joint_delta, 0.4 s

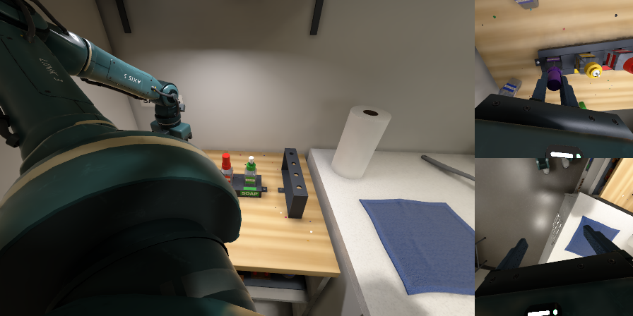R joints 123 33 -95 101 -60 97 -111, 401 -112 1240, 0 0 -100, 0 100 0, 110. L joints 34 125 -75 100 -63 54 7, 170 633 1013, 0 1 -100, 58 -81 -1, 24. Torso joints 477. Base. Head 60 38. Camera 72 73 1418, 40 69 -61, 87 -50 0

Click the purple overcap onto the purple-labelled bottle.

R500501500500500500500500 L500503501503500500501512 B500500500
